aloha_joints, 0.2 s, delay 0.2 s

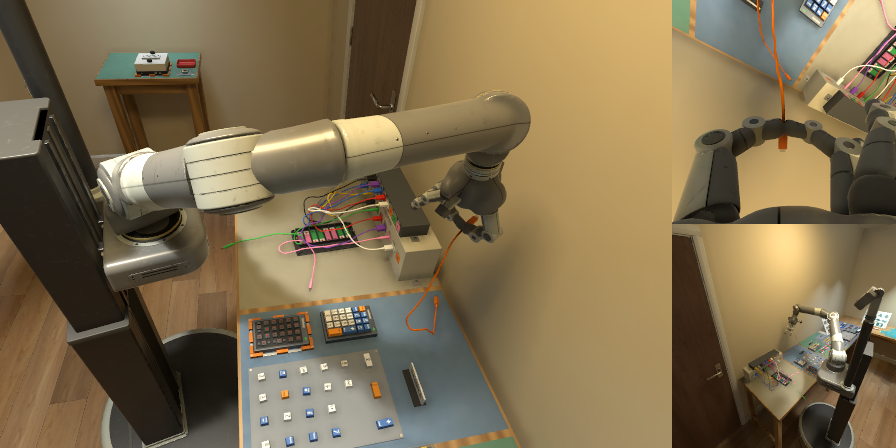R joints 71 58 80 74 -78 93 -132, 659 -294 1169, 21 11 -97, -26 96 5, 0, tips 0 -12 158, 30 109 168, 0 9 160, -30 109 168. Torso joints 825. Base. Camera 150 -727 1716, 33 66 -68, 92 -39 7
[1.233, 1.004, 1.403, 1.299, -1.363, 1.627, -2.305, 0.00, 0.000, -0.012, 0.158, 0.030, 0.109, 0.168, 0.000, 0.009, 0.160, -0.030, 0.109, 0.168, 0.825, 0.000, 0.000, 0.000]

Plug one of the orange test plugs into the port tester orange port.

[1.207, 0.894, 1.460, 1.195, -1.342, 1.702, -2.213, 0.00, 0.000, 0.001, 0.150, 0.030, 0.107, 0.170, 0.000, -0.011, 0.147, -0.030, 0.107, 0.170, 0.824, 0.000, 0.000, 0.000]
